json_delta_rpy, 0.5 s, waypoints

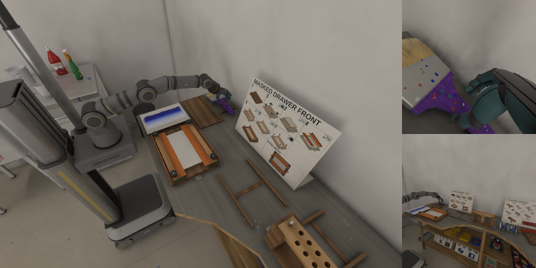R 752 -24 42, 10 0 -99, 99 -2 10, 45, tips 13 10 105, 18 69 106, 3 68 105. Base. Camera 228 -822 703, 29 65 -71, 89 -45 -5

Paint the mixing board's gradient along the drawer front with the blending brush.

{"arm": {"position": {"x": 0.9, "y": 0.2, "z": -19.0}, "rotation": {"roll": 0.0, "pitch": -0.1, "yaw": 0.0}, "grip": 0.57, "thumb": {"thumb_x": 0.1, "thumb_y": -0.1, "thumb_z": 0.0}, "index": {"index_x": 0.8, "index_y": -0.2, "index_z": -0.1}, "middle": {"middle_x": 0.0, "middle_y": 0.2, "middle_z": -0.1}}, "base": {"forward": 0.0, "left": 0.2, "turn_left": 0.0}}
